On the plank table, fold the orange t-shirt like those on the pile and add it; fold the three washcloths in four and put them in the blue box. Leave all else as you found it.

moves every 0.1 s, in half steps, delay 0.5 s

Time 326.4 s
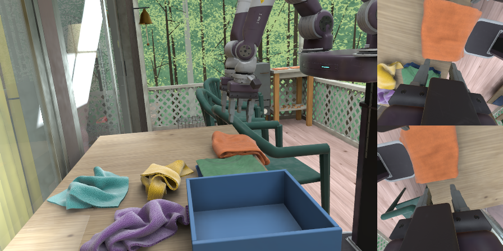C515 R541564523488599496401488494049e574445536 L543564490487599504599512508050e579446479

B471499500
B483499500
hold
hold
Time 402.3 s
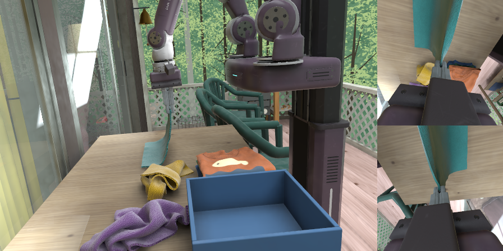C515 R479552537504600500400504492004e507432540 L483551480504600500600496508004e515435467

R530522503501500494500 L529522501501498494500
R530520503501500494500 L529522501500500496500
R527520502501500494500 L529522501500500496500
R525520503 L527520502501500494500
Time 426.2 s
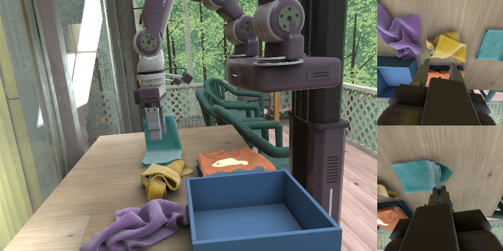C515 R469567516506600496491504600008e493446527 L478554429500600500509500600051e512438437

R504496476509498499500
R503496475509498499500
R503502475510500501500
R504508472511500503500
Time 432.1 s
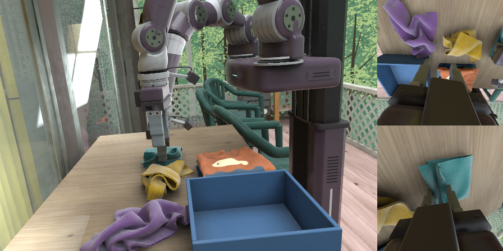C515 R473588477491592538493462592032e504478485 L481553412500600500509500600051e515437428

R505504478482500494500
R503504482489502497500
R503504482489502497500
R504502483489500497500
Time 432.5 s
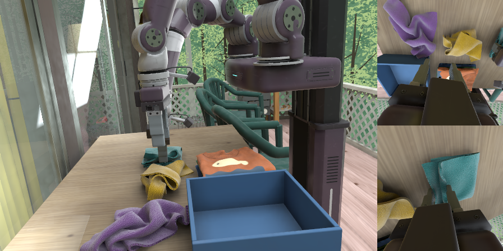C515 R474588474493596527492472596032e503475487 L481553412500600500509500600051e515437428

R502502485490500499500
R502502485492500498500
R503492489493500497500
R503482493
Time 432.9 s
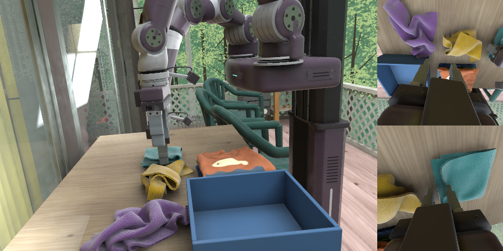C515 R475589470497599515492485599032e502474488 L481553412500600500509500600051e515437428

R502478496497500499500
R501476497
R500470504496500500500
R502466511496500500500
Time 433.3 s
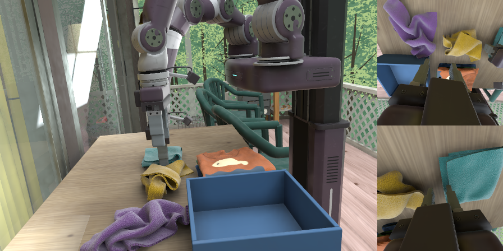C515 R475589466499600508492492599032e502473489 L481553412500600500509500600051e515437428

R501464516494500499500
R501464516
R499464514497500499500
R501466513496500500500
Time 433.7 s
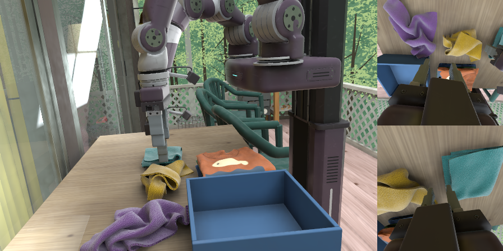C515 R475585464499600506492494599032e502469489 L481553412500600500509500600051e515437428

R504480510
hold
hold
R500502500
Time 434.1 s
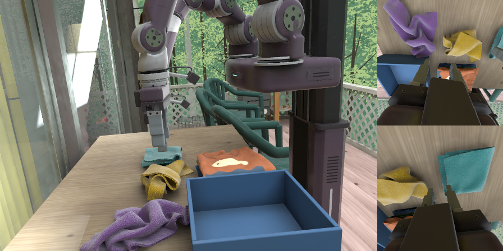C515 R475577467499600502492498600032e503461493 L481553412500600500509500600051e515437428

hold
hold
R500488535499492498500 L498504527498498501500
R503476569499486498500 L495508553496496500500
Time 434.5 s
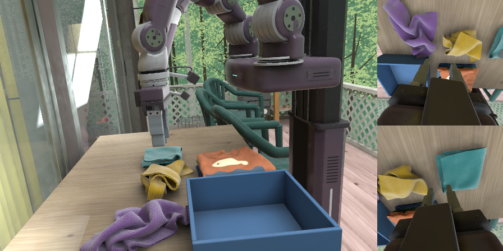C515 R475572469499600500492500600032e504456496 L481553412500600500509500600051e515437428

R505472584500484500500 L495510564496496500500
R505474584500482500500 L495510564497494499500
R505472584500482500500 L494510563497494499500
R504472582502482499500 L493510561498494501500
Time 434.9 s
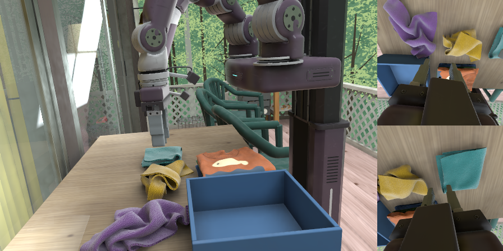C515 R475572469500600500491500600032e503456496 L481553412500600500509500600051e515437428

R504474582502484499500 L494510563498494501500
R505476581502484499500 L494510563496496500500
R508482577502482499500 L494512567496496500500
R509488572502482499500 L492514571496498500500
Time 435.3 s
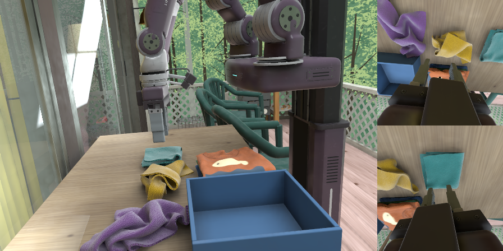C515 R476565487500600499478501598032e503448505 L480555426500600497505503600051e513437435

R510492566502482499500 L492516571496498500500
R509492565500482500500e495482538 L493516572496498500500e495508526
R510492566500482500500 L491514574e494520548
R510492566503482501500 L491516574496498500500e493520549
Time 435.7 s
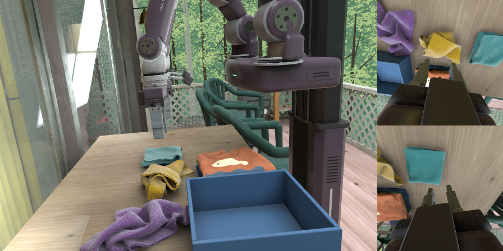C515 R476559504500600499466501594032e503440517 L478557439500600493501507600051e511439445

R509494565503480501500 L490516572496498500500e491522550
R509492565500480500500 L490514572496498500500e491520550
R510494566502482499500 L490516572496498500500
R511494564502482499500 L491518574496500500500
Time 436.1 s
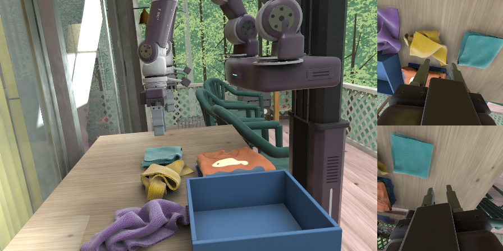C515 R478557519500600499453501588032e503436526 L476560455500599490499510599051e509442455

R513494555502482499500 L493528568496502500500
R514494545500484500500 L495538564
R514494541501486502500 L494542563498502501500
R514494538503486501500 L494542563497502502500
